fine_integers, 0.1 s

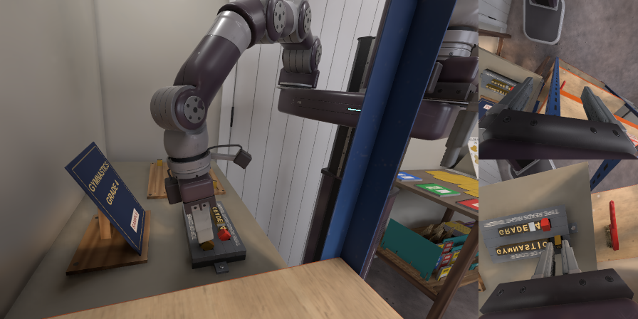R 497 10 913, -21 6 -98, 30 95 -1, 17. L 269 209 1111, 0 0 -100, 0 100 0, 94. Base. Camera 672 307 1166, -60 -74 -30, -79 60 11
49700,975,91302,-4446,-28928,-363,1715,26894,20881,111081,-1,31386,9,9400,0,0,0

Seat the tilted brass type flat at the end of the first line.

49611,976,90707,-4451,-28929,-365,1715,26926,20885,111075,0,31385,32,9400,-1,-1,-1
